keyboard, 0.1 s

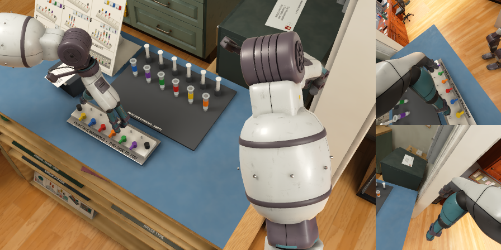R 201 697 545, 0 100 0, 76 0 65, 119, tips 21 -14 152, 30 130 154, 6 130 155. L -288 1047 778, -23 96 15, -81 -27 52, 119, tips 21 14 152, 34 -130 154, 9 -130 155. Base. Camera 1189, -1 82 57, 100 2 0

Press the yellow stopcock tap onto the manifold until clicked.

L> a18 f2 w12
